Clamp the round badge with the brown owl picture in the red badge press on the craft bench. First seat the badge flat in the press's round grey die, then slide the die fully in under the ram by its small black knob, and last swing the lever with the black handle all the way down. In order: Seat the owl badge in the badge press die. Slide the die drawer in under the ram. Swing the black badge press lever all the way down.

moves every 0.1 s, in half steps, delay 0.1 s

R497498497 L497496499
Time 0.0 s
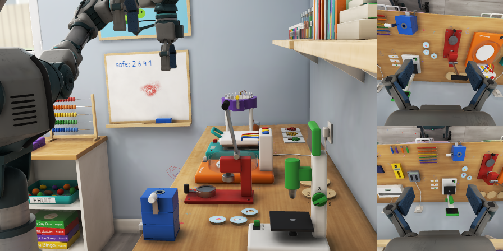C511 R466493492499600500516500599096e439454418 L486518568499600500515500599096e423473615

R497502497e517518504 L497502497
R499514498e542550501 L498514496e504514498
R501530497e555578502 L499530498e504528498
R503544497e558590503 L501542497e504540500
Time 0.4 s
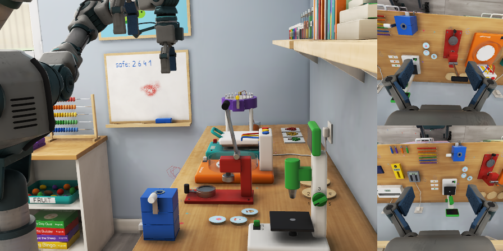C511 R466496492499600500516500599096e446463417 L486521568499600500515500599096e423476615

R501550497e553590505 L499548498e507546501
R497546499e543580507 L497544499e505546502
R495540498501500502500e533570510 L496538500500500500500e507544501
R497538497e528564509 L497536499e507544501
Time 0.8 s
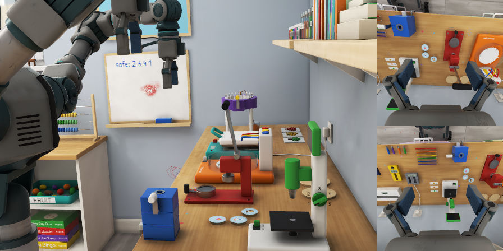C511 R467507492499600501516500599096e455480417 L486532568499600500515500599096e423486616

R497538497e529564511 L497538497e507544501
R497536499e525562513 L497536497e507542501
R497536499e525562513 L497532499e507542501
R495534498e526562515 L497532499e507544501
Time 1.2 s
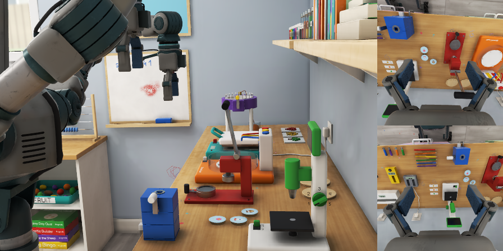C511 R467516492498600501516499599096e461494419 L486541568499600500515500599096e424495616

R495528498499500498500e525560517 L497528497e504542500
R495518498e516546517 L495516498e502536499
Re507522512
hold
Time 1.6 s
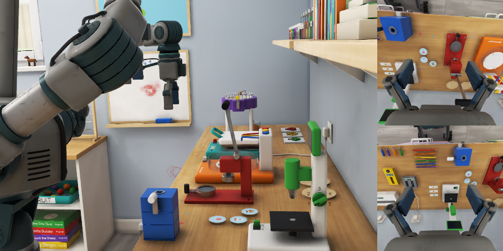C511 R467520492499600500516500599096e464503421 L486545568499600500515500599096e424503617

R493496499
hold
hold
L510514493500498500500
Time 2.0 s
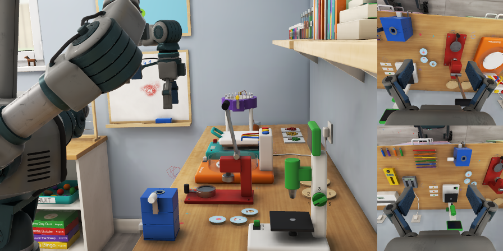C511 R466520492499600500516500599096e464502421 L486545568499600500515500599096e424502616

L526530489501496497500
L543550483501494497500
L558564477499492498500
L565574474498488496500
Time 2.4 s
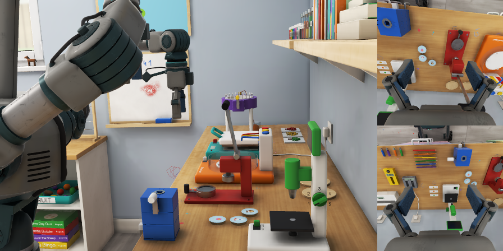C511 R466520492499600500516500599096e464503421 L495556565500600500511500599096e432500613

L566576475500488496488
L566578475500486496500
L568576475498486495477
L568576475498486495500
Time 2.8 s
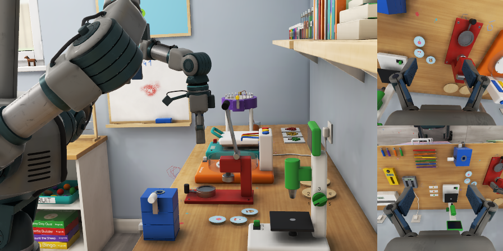C511 R466520492499600500516500599096e464502421 L510573559501600501501499600072e447499605

L568576475499486494490
L568574475499488494500
L568574475499488494491e577544466
L568576475498488495500e575564476
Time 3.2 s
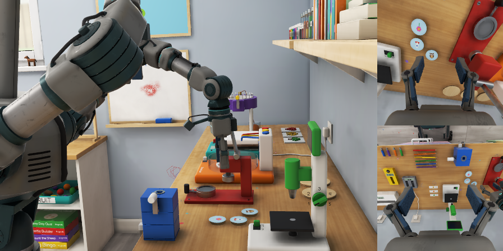C511 R466520492499600500516500599096e464502421 L526590554503600501491499600056e463504596

L565578478498490496500e569568474
L553576481e561558469
L539568485
L524552490
